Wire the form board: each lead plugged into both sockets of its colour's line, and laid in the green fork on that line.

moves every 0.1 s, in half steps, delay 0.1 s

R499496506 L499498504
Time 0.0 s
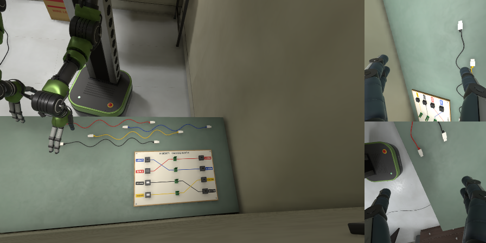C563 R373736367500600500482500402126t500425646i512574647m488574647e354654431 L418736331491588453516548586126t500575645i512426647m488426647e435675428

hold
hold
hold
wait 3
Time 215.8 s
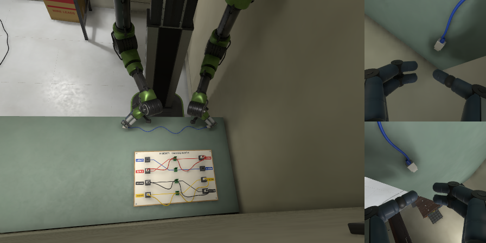C563 R475774374433569472485451414024t500479629i512521631m488520631e470703447 L598774385573567486471548583024t500521629i512479631m488480630e584703458

hold
R500518500506500501500 L498518500504496501500
R500536498512502502500 L498536500510490503500
R499550496519502504500 L498550498517484504500
R499552494523504505500 L498552496521482503500
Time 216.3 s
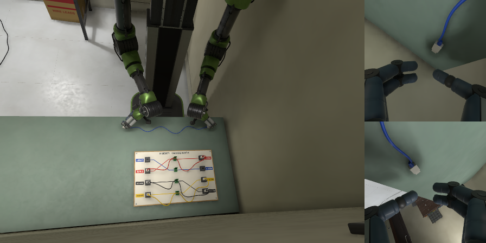C563 R475779374432569476485455412024t500479629i512521631m488520631e472703443 L598779385573568492467544583024t500521629i512480631m488480630e583703453

R499550494525504505500 L498548496523484503500
R499544496523504507500 L498542498522486501500
R500536498521504507500 L500536500520490499500
R500528502517504508500 L500528502518492498500
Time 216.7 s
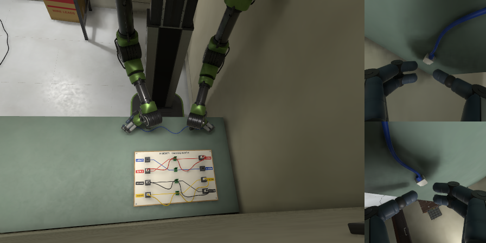C563 R474786373429569487485466407024t500479629i512521631m488520631e477702433 L598786385572569506460534585024t500521629i512480631m488480630e580702441

R500520502515504506500 L498522502516496498500
R500514502511502505500 L498514500512498498500
L498508500
hold
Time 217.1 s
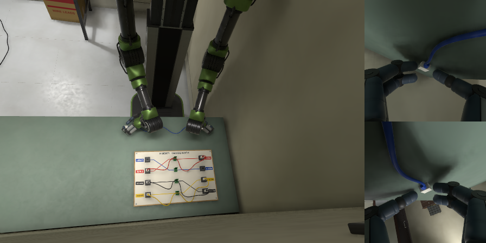C563 R474789373426567493484472405024t500479629i512521631m488520631e480701426 L598789385573567513459528587024t500521629i512480631m488480630e579701434

hold
Rt500499501 Lt500501501
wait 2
Rt500504501i500495500m500495500 Lt500496501i500505500m500505500
hold
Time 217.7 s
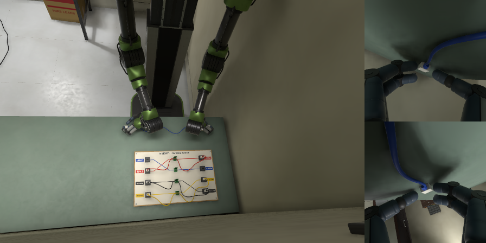C563 R474789373426567493484473405023t500480629i512521631m488520631e480701426 L598789385573567513459528587023t500520629i512480631m488480630e579701434

Rt500504501i500495500m500495500 Lt500495500i500505500m500505500
Rt500505500i500495500m500495500 Lt500495500i500505500m500505500
Rt500505500i500495500m500495500 Lt500495500i500505500m500505500
Rt500505500i500495500m500495500 Lt500497500i500505500m500505500
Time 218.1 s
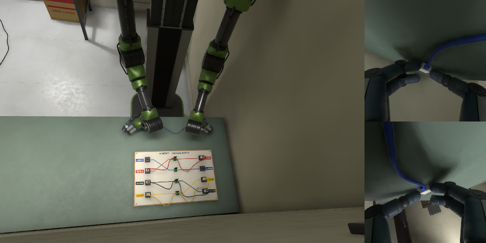C563 R474789373426567493484473405013t500485630i512515631m488514631e480701426 L598789385573567513459528587012t500515629i512485631m488486630e579701434

Rt500499500i500500499m500495500 Lt500501500i500500499m500505500
Ri500500499m500495499 Li500500499m500505500
Rt500499499m500495500 Lm500505500
Rt500503498i500498499m500500499 Lt500498499i500501499m500500499
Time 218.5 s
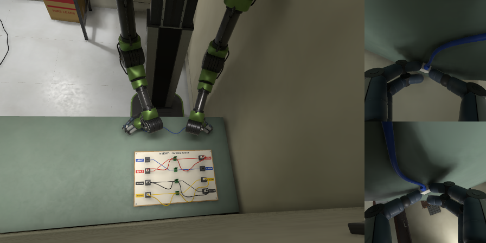C563 R474789373426567493484472405009t500485630i512515631m488508631e480701426 L598789385573567513459528587009t500515630i512485631m488492631e579701434

Rt500505498i500497499m500500499 Lt500496498i500503499m500500499
Rt500504499m500501499 Lt500497498
Lt500498499
R500500500t500501500 L500500502
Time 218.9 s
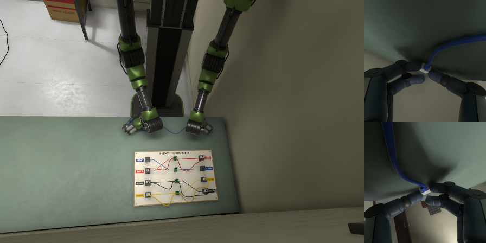C563 R474789373426567493484472405006t500488629i512515631m488507630e480701426 L598789385573567513459528587007t500513629i512485631m488493630e579701434

R500502500
hold
hold
R500502502 L500502502
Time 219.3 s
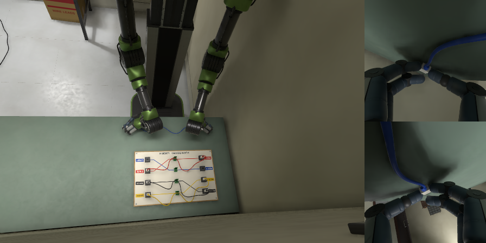C563 R474789373426567493484472405007t500487630i512515631m488507630e480701426 L598789385573567513459528587007t500513629i512485631m488493630e579701434

Rt500502499
Rt500503499
Ri500496499m500499500
R500504502
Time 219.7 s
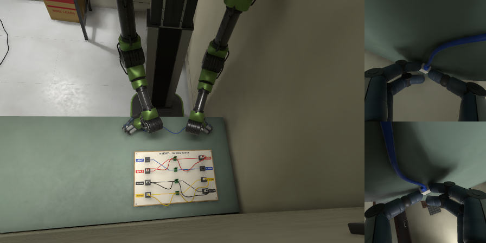C563 R474789373426567492484472405006t500488629i512515631m488507630e480701426 L598789385573567513459528587007t500513629i512485631m488493630e579701434

hold
Lt500498499i500504499
Lm500501500
hold
R500500502 L500500502
R500498502 L500496502
R500488502498500498500 L500488502498500500500i500504498
R500476502492498497500 L498476502492500501500
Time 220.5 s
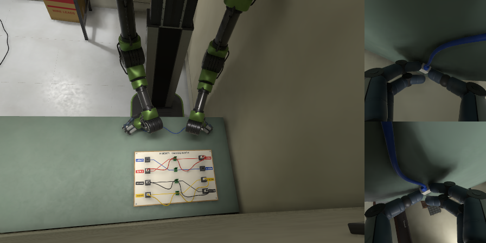C563 R474789373426567492484472405006t500488630i512515631m488506630e480701426 L598789385573567513459528587006t500513629i512485631m488494630e579701434

R502464504485498496500 L496464502484502502500
R503460506483496494500t500501499m500501500 L494458503480504503500
R505458505481496492500 L495456505478504503500
R505458505481496492500 L494458503478504503500
